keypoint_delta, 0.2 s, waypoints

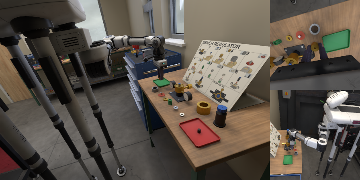R 116 333 777, -1 100 0, -22 -1 98, 24. Base. Camera 1282, -8 46 89, 99 17 0

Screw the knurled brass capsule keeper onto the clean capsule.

R532486460496500523507500475 B500500500
